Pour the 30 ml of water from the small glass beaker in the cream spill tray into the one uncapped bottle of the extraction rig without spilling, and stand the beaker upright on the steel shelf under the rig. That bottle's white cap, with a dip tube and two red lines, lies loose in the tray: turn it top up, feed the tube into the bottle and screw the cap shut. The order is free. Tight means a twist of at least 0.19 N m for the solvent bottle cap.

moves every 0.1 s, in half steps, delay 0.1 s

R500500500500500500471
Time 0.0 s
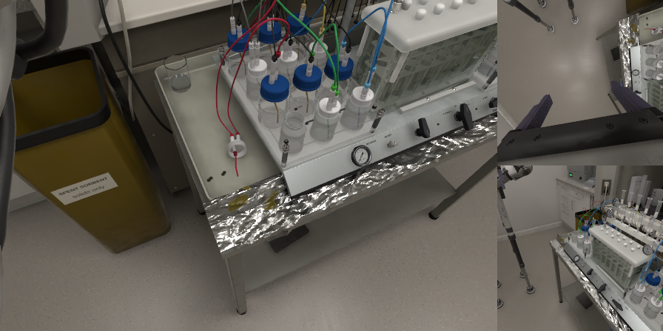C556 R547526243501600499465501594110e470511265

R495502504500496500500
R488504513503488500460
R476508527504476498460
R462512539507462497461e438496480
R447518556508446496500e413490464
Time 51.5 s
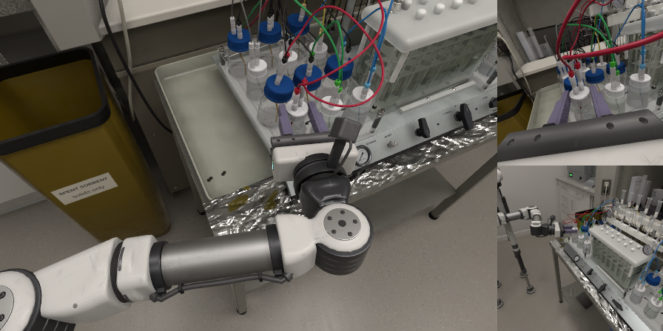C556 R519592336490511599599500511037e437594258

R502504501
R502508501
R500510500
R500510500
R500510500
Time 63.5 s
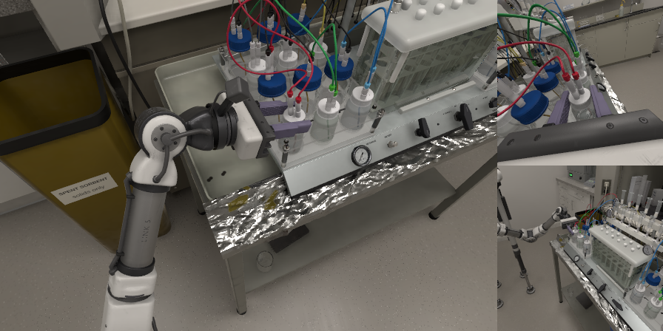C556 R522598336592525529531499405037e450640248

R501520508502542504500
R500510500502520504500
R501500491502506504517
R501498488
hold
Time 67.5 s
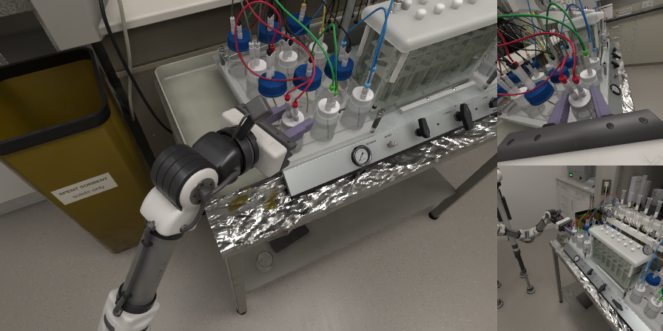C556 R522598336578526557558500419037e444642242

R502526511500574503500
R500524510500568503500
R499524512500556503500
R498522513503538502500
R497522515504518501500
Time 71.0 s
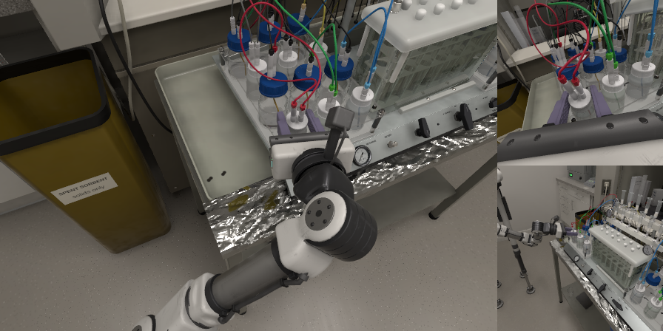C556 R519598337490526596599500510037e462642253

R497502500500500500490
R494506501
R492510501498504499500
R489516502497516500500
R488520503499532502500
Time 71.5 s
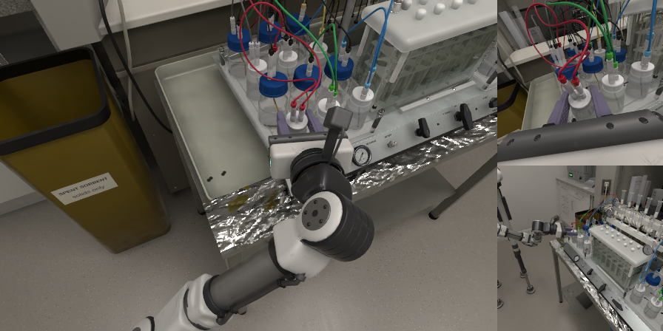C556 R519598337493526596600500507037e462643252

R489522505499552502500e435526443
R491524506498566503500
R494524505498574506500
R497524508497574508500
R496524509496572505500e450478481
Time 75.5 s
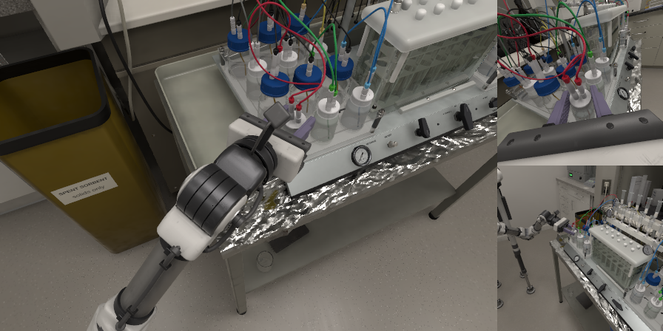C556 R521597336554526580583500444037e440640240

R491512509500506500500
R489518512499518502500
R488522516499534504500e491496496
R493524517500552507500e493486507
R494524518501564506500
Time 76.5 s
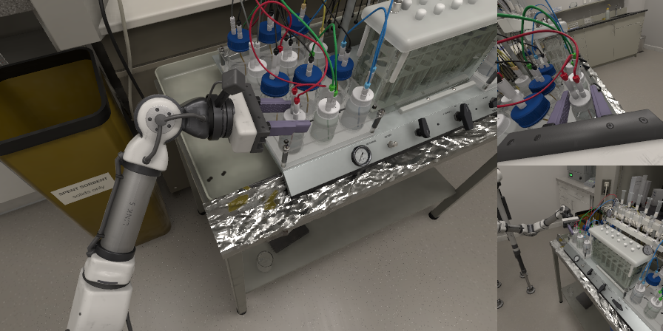C556 R523598336594525522523498403037e442631249

hold
hold
R492508504
R495500489505496504521
R497498488e485502489
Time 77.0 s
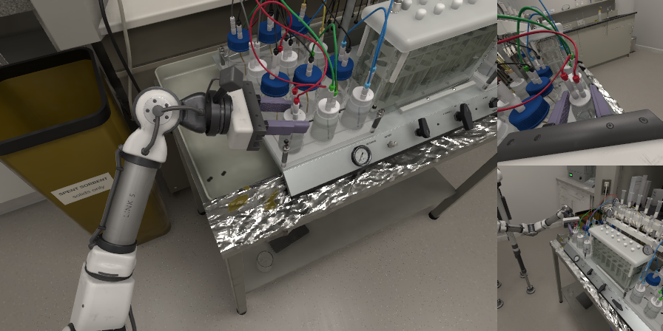C556 R522598336595525519520499402037e443629251

hold
hold
hold
hold
R498500499
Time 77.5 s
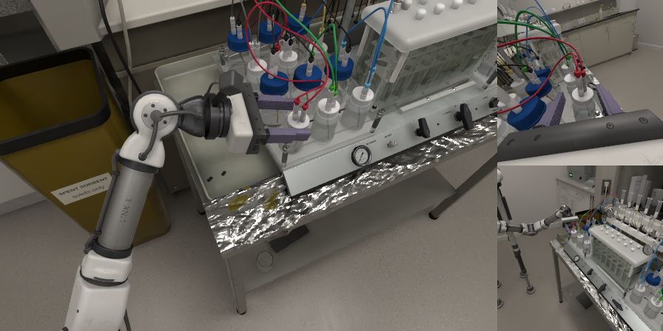C556 R522597334594526520521500402058e441630250

R494498498
R485496497
R470492493
R455488490
R438480487
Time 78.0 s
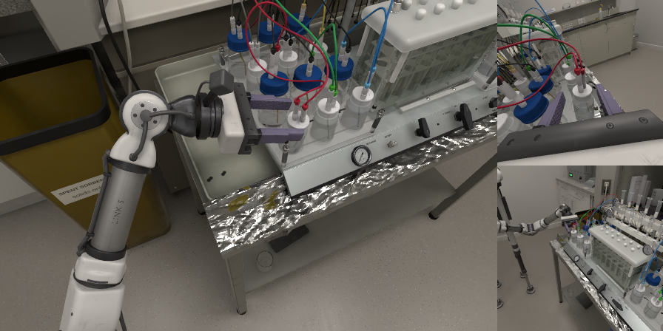C556 R516596333594526520521501402058e439629248

R425472485e469484482
R412464481e462478480
R408458480e472480487
R414460482e486488495
R426466486e496492502
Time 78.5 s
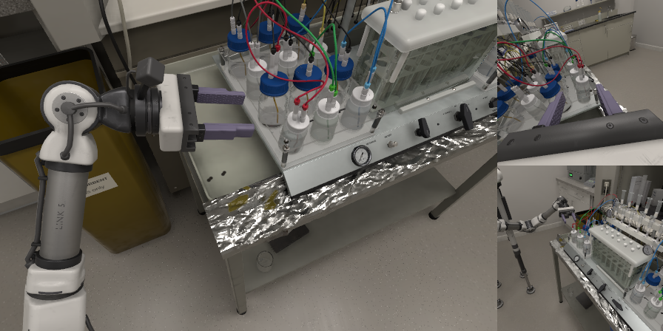C556 R497588329594526520521501402058e433626245

R447474488e504498505
R464484491e504498505
R484492495
hold
hold
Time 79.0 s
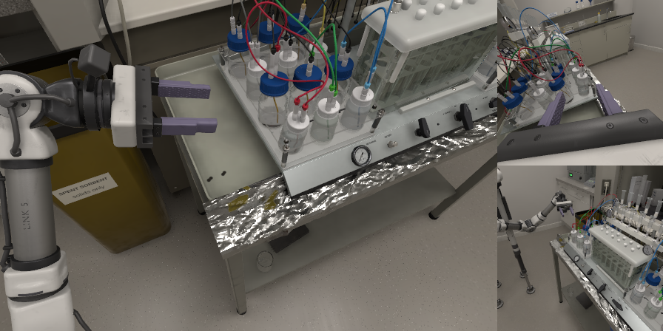C556 R487583327594526520521500402058e433625245

hold
hold
hold
hold
hold
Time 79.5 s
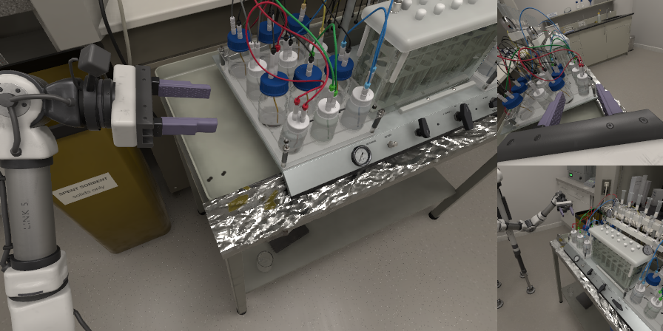C556 R487583327594526520521500402058e432625245

hold
hold
hold
hold
hold
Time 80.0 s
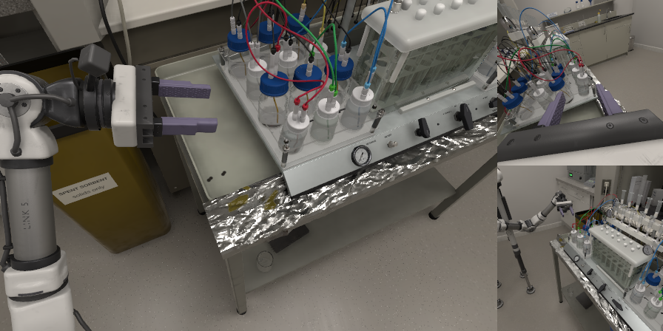C556 R487583327594526520521500402058e432625245

hold
hold
hold
hold
hold
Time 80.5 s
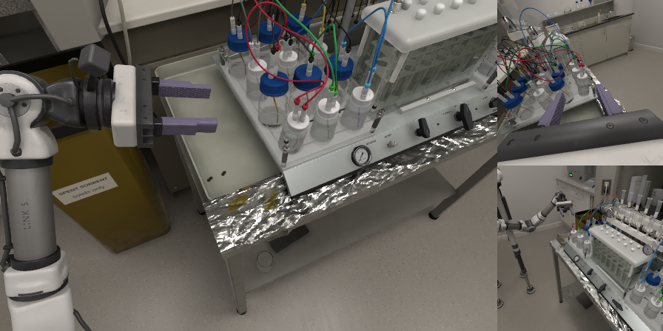C556 R487583327594526520521500402058e432625245

done
